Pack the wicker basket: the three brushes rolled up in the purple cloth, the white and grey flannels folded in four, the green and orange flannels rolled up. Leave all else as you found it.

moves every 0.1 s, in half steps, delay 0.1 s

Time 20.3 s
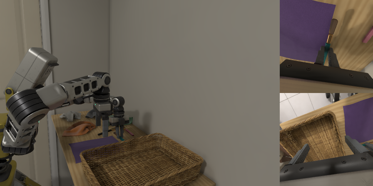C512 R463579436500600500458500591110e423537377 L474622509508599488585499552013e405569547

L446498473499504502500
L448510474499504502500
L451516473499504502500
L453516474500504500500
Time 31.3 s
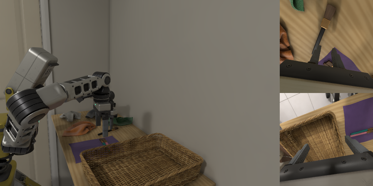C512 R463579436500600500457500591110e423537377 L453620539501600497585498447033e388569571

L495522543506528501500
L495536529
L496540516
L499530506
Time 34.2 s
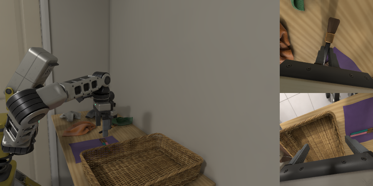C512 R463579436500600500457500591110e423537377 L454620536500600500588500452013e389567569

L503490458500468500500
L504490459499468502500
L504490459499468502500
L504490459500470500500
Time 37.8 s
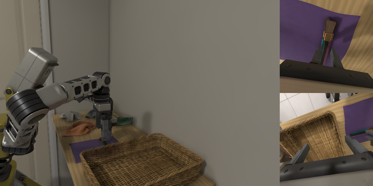C512 R463579436500600500458500591110e423537377 L457620501500600500588500547027e402563548

L504488564500498500500
L504488564e482492529
L505490562
L507506561
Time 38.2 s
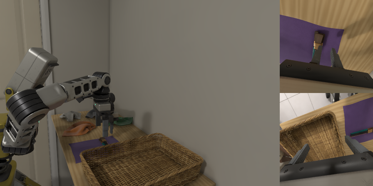C512 R463579436500600500458500591110e423537377 L458617515500600500588500548027e398562556

L509522558502500501500
L506520535
L500508512
hold
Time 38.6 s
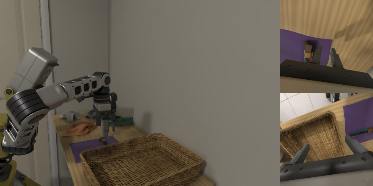C512 R463579436500600500458500591110e423537377 L459620526500600500588500548027e396564560

L500500500
hold
hold
R502498496501502498500
R501498494503504499500
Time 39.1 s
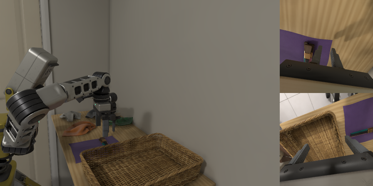C512 R463579436500600500458500591110e423537377 L459620526500600500588500548027e396564560

R501498489504506500500e491502488
R503496486505508498500e485500485
R504494484508510498500e485504482
R503496481510514499500e482508479
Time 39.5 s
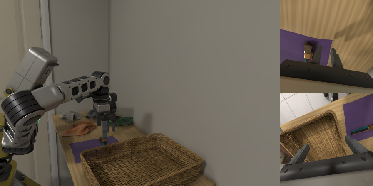C512 R463578433501600504462497593110e421537374 L459620526500600500588500548027e396564560

R505496478510516499500e480510475
R505494475513516498500e479512472
R505496475515516497500e475516470
R505498475517518498500e475520470
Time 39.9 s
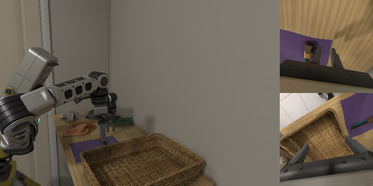C512 R464577428503599513473489596110e417540369 L459620526500600500588500548027e396564560

R505498475519518499500e476522469
R503498474519518499500e477526467
R505500475521518500500e477530467
R505504478524518502500e478534470
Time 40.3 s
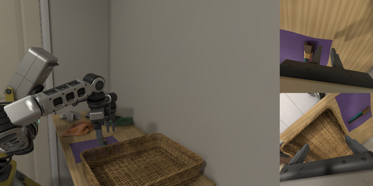C512 R465577423507596526486475596110e412545362 L459620526500600500588500548027e396564560

R505504482526518503500e478538470
R502506488526518503500e482544470
R504506493528516504500e488546473
R504508500529514505500e491550475
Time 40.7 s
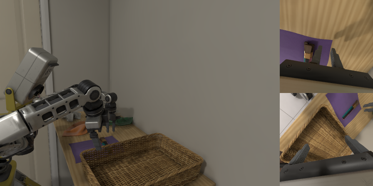C512 R466578419510589544500456590110e407553355 L459620526500600500588500548027e396564560

R505508507529512505500e496554477
R504508514530510507500
R505506521530506507500e507550488
R504504530530504507500e514552492
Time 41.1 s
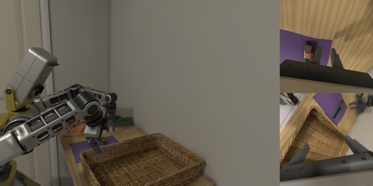C512 R467580421510577562510437577110e407565350 L459620526500600500588500548027e396564560

R502502538529502509500e520548497
R500498546527500508500e527548501
R499494552525496509500e531542506
R496488557525494509500e536532509
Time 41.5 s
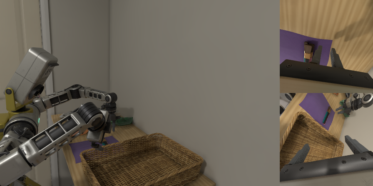C512 R467580430506563578515423561110e411576349 L459620526500600500588500548027e396564560

R492488560522494510500e539528512
R490484563518492510500
R489486565514490512500
R490488568509490516500e552508531 Le501500498
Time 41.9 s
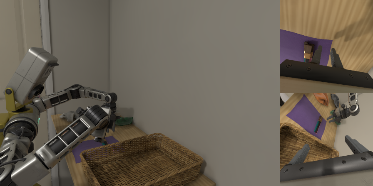C512 R466577444497551586518416550110e419582352 L459620526500600500588500548027e396564560

R491494570502490522500e554496539
R493500579493492530500e568484551 Le500498500
R498514579480494532500e571474562
R504522568468498533500e565464565
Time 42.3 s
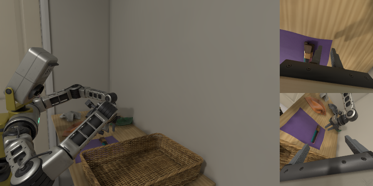C512 R464577459482551584530421554110e432582361 L459620526500600500588500548027e396564560

R506526560460502531500e559456571
R508526552456506526500e549452573
R508526543454512521500e538448571
R509522537453516515500e527444567
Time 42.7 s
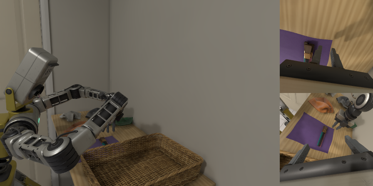C512 R465582472471569567546449573110e445573377 L459620526500600500588500548027e396564560

R511518529454518509500e520442568
R513514521454520504500e512442566
R516508513456524501500e503442561
R518500508459526496500e498444558
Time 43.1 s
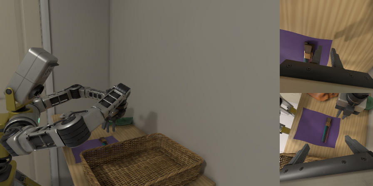C512 R468586478474586543560480578110e450561392 L459620526500600500588500548027e396564560

R519496503463526493500e492448552
R518492501465526492500e489452549
R517488498469526490500e485454544
R515484497473524487500e483460539
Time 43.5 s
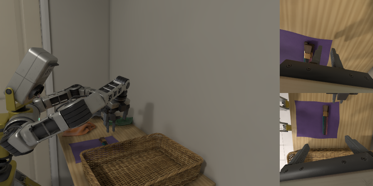C512 R472584479485596521574497567110e448549403 L459620526500600500588500548027e396564560

R515484494477522487500e484468532
R513484493481520489500e485472528
R510484494484516491500e485476524
R507486495486514492500e488480518
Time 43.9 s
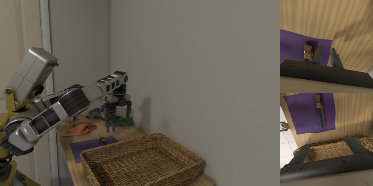C512 R475581477495600506584501554110e445542411 L459620526500600500588500548027e396564560

R506488497490510492500e491486513
R504494497494506494500e493492508
R501498498496504498500
R501498498
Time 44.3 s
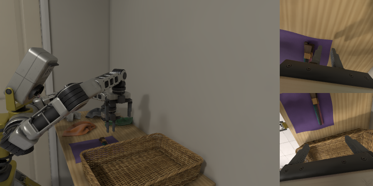C512 R476579477500600500588500548110e442538414 L459620526500600500588500548027e396564560

hold
hold
hold
R502532508500500500460
R507562516500500500460
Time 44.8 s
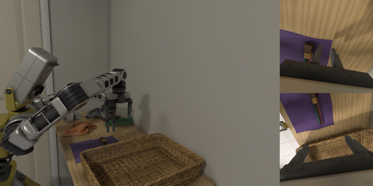C512 R476579477500600500588500548109e442538415 L459620526500600500588500548027e396564560

R508576518502500501460
R508574518503500499460
R509572516500500500462e513520509
R509572516
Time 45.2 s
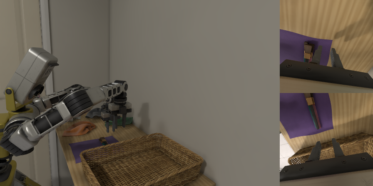C512 R478595480500600500588500548027e446543415 L459620526500600500588500548027e396564560

R506572517
R506574517
R508574518
R508570518 L500502500
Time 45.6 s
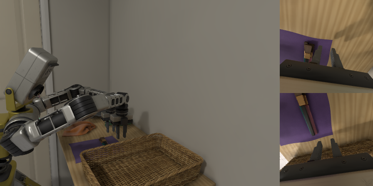C512 R480612484500600500588501548027e450549418 L459620526500600500588500548027e396564560

R505556512501500498500 L501514498
R503542506 L501526498
R503536504 L501532498
R503536504e505510507 L501532498498498499500
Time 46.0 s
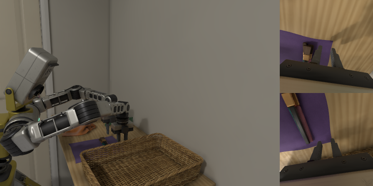C512 R481623487500600500588500548027e452554421 L459624526500600500588500548027e396566560

R501528503e503506506 L500526500
R499520502e503506504 L500520500500500500500
L500510500
R500502500
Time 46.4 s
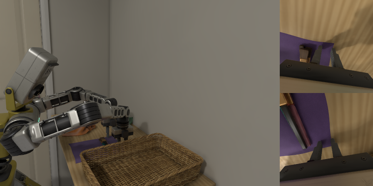C512 R481629487500600500588500548027e453556422 L459629526500600500588500548027e396568561

hold
L500500500
R500500500
R500502500 L500504500
R500506500 L500506500
R500508500 L500506500
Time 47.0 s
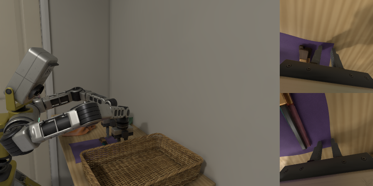C512 R481629487500600500588500548027e453557422 L459629526500600500588500548027e397569561

R500506500 L500506500
R500506500 L500506500
R500510500 L500508500
hold
R500510500500500500492 L500508500499500502492
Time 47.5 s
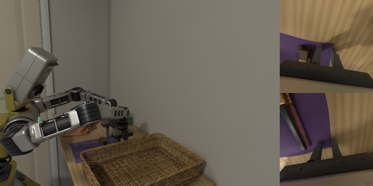C512 R481630487501600500588499548027e454557423 L459630526501600500588500548027e397569561

R498510499 L498508499
R499510497500500500495 L498508499500500500495
R497510496 L496506498
R497508496499500502495 L496508500499500502495
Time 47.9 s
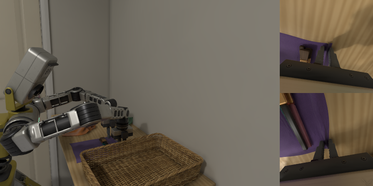C512 R480630487501600500588499548014e454557422 L459630525501600500588499548015e397569561

R496508498 L494508499
R496508498500500500497 L494506499501500503497
R495508497
R496508495500500500495 L496508498500500500495
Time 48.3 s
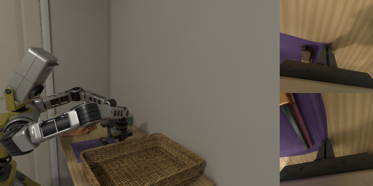C512 R480630487501600501588499548003e453557422 L458630525500600500588500548005e396569562

R496508495 L495508497
R496510495499500502500 L495508497
hold
hold
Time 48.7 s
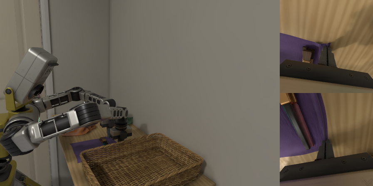C512 R479630486501600501588499548002e453556421 L458630525501600500588499548002e396569562

R498508499
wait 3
R499510497
hold
hold
R497502496506500489500 L496502498506500489500
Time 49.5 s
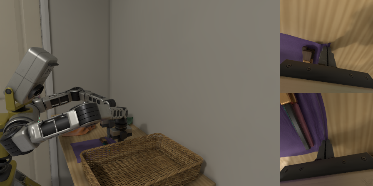C512 R479630486501600501588499548002e453556421 L458630525501600500587499548002e396569562

R496494495512500479500 L495494497512500479500
R494486494514500474500 L495488497516502475500
R494482494515500472500 L496484498517502473500
R491484495513500473500e488482464 L496486498514500474500
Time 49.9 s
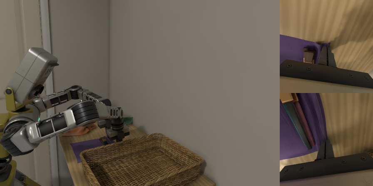C512 R478628486513599508587485547002e452553415 L457628524513599507587485547002e393566564

R491486495512500475500e493494464 L495488497514500475500
R491488495514500475500e493496467 L493490496514500475500
R489488494514500475500e495500468 L491490495514500475500
R489488494513500477500e497508469 L490492497513500477500
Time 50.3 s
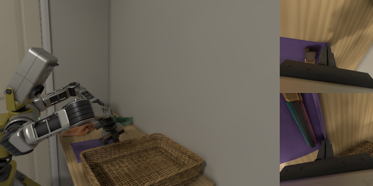C512 R476625484533593518581463545002e450550407 L456626524532593518582463544002e390561566

R489490494513500477500e497506473 L493490496513500477500
R488494493514500475500 L491492495514500475500
R486496492514500475500 L488496493514500475500
R485498494514500475500 L488498493514500475500e502486488
